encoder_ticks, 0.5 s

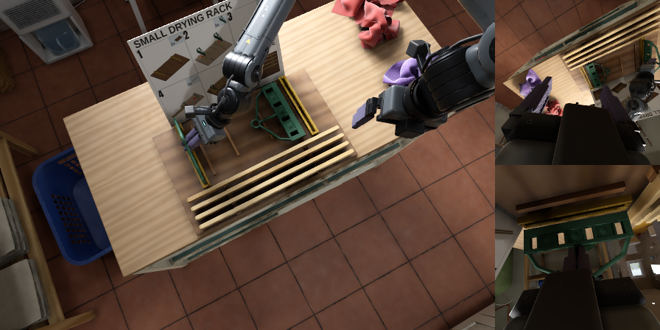R joints 59 25 -84 60 -17 -35 -86, 742 -179 990, 74 0 -67, 0 100 0, 7. L joints 119 31 -99 122 -74 23 -122, 385 73 1288, 2 -13 -99, 81 -58 9, 94. Torso joints 763. Base. Camera 732 174 1880, -12 -24 -96, -89 45 0
2722,2329,1091,2726,1856,1650,1074,7,3399,2397,925,3437,1205,2307,663,94,763,0,0,2048

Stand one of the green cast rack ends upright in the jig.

2715,2325,1084,2711,1874,1669,1067,0,3399,2397,925,3436,1205,2307,662,94,763,0,0,2048
